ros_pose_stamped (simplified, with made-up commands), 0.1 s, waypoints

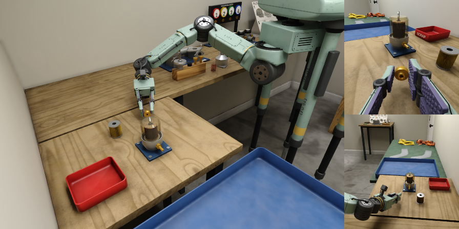R 758 68 47, 6 95 -32, 100 -7 0, 25. Base. Camera 789 769 463, -15 -83 -54, -98 21 -5
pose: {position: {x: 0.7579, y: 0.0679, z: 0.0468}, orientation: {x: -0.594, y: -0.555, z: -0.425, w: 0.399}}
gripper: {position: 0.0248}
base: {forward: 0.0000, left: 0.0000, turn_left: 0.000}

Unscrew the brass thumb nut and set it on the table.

pose: {position: {x: 0.7582, y: 0.0678, z: 0.0339}, orientation: {x: -0.592, y: -0.557, z: -0.425, w: 0.398}}
gripper: {position: 0.0190}
base: {forward: -0.0002, left: -0.0003, turn_left: 0.000}
